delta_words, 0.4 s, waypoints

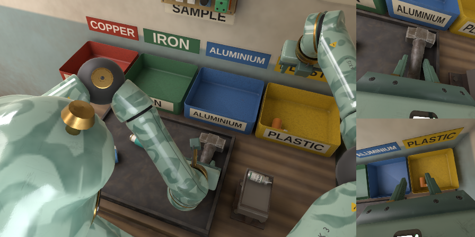R 320 465 564, 16 86 49, 96 -1 -29, 49. L 77 675 402, 27 65 71, 94 0 -35, 40. Base. Camera 711, 0 76 65, 100 0 0

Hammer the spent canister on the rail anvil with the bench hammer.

R right 0 tipaway 0 L left 7 up 35 near 21 tipnear 1 ccw 1 open 7 B500500500
